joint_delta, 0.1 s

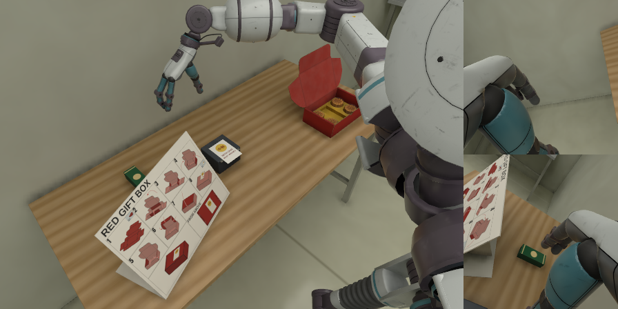R joints 96 87 -73 98 112 -64 -40, 615 -537 1100, -1 0 -100, 69 72 -1, 118, tips 21 -10 153, 30 127 154, 5 128 154. L joints 108 88 -82 131 68 -54 36, 593 355 1144, 17 -4 -98, -95 25 -17, 50, tips 21 -10 153, 21 -106 155, 9 -54 92. Torso joints 498. Base. Camera 343 289 1697, 9 -68 -72, -99 -10 -4

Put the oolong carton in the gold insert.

R479461493466488525483493t500505501i500498501m500499500 L501502501501501500500501t500500500i500500500m500500499 B500500500
